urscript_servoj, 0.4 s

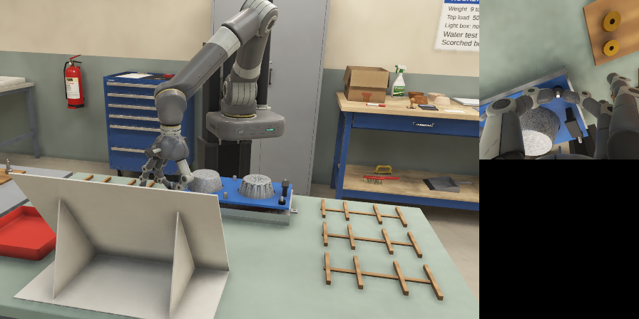R joints 6 41 -51 113 28 55 52, 398 -363 71, -1 0 -100, -84 -54 1, 14, tips 0 -21 158, 30 96 176, 0 16 160, -30 95 177. Torso joints 781. Base. Camera 1504 -611 549, -87 37 -32, 38 92 4
servoj([0.1099, 0.7156, -0.8819, 1.9657, 0.4846, 0.9642, 0.9049])
rq_move(232)
set_thumb([0.000, -0.021, 0.158])
set_index([0.030, 0.096, 0.176])
set_middle([0.000, 0.016, 0.160])
set_ring([-0.030, 0.095, 0.177])
set_torso([0.781])
set_base([0.000, 0.000, 0.0000])

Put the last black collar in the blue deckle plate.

servoj([0.1115, 0.7181, -0.8794, 1.9662, 0.4892, 0.9605, 0.9041])
rq_move(255)
set_thumb([0.000, -0.019, 0.157])
set_index([0.030, 0.095, 0.176])
set_middle([0.000, 0.013, 0.159])
set_ring([-0.030, 0.094, 0.177])
set_base([0.000, 0.000, -0.0002])
